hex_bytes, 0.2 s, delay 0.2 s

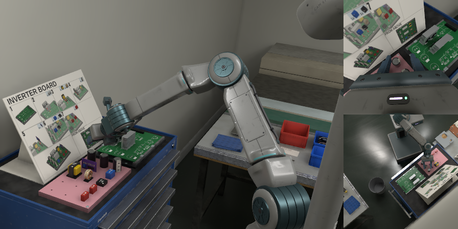R -197 632 1258, -39 67 63, 85 0 53, 54. Camera 723, 4 38 93, 100 -9 0

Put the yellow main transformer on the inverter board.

7C16C77C096C8096D1837
